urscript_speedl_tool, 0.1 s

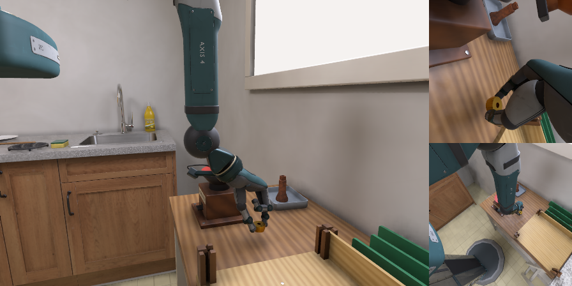R 99 293 530, 20 94 -29, 82 0 57, 12, tips 15 27 124, 15 63 125, 6 44 68. Base. Camera 1189, 0 19 98, 100 1 0

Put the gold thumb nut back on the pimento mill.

speedl(in_tool([-0.048, 0.006, -0.210, -0.05, 0.01, -0.09]), a=5)
rq_move(255)
set_thumb([0.000, 0.000, 0.000])
set_index([0.006, -0.013, -0.004])
set_middle([0.000, 0.000, -0.009])
set_base([0.000, 0.000, 0.00])
